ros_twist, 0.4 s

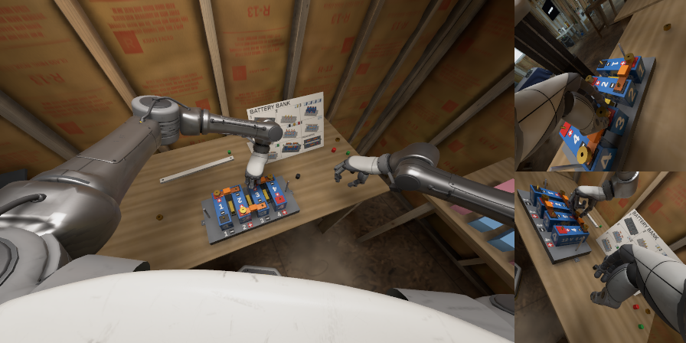R 505 -301 193, 1 0 -100, 55 83 1, 29, tips 15 28 134, 26 73 135, 7 73 135, -11 44 71. L 515 59 127, 0 -1 -100, 98 -22 0, 15, tips 16 -34 133, 27 -66 135, 6 -66 134, -11 -47 60. Base. Head 5 55. Camera 128 3 762, 57 5 -82, 9 -100 0

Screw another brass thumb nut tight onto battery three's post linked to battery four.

right_twist: {linear: {x: 0.000, y: 0.001, z: 0.001}, angular: {x: 0.00, y: 0.00, z: 0.00}}
right_gripper: {position: 0.028}
right_thumb: {thumb_x: 0.000, thumb_y: 0.000, thumb_z: 0.000}
right_index: {index_x: 0.000, index_y: 0.000, index_z: 0.000}
right_middle: {middle_x: 0.000, middle_y: 0.000, middle_z: 0.000}
right_ring: {ring_x: 0.000, ring_y: 0.000, ring_z: 0.000}
left_twist: {linear: {x: 0.000, y: 0.001, z: 0.000}, angular: {x: 0.00, y: 0.01, z: -0.18}}
left_gripper: {position: 0.018}
left_thumb: {thumb_x: 0.005, thumb_y: 0.029, thumb_z: 0.009}
left_index: {index_x: 0.004, index_y: -0.020, index_z: 0.005}
left_middle: {middle_x: 0.000, middle_y: -0.012, middle_z: 0.003}
left_ring: {ring_x: 0.000, ring_y: 0.000, ring_z: 0.000}
cmd_vel: {linear: {x: 0.000, y: 0.000}, angular: {z: 0.000}}
head: {pan: 0.00, tilt: 0.00}
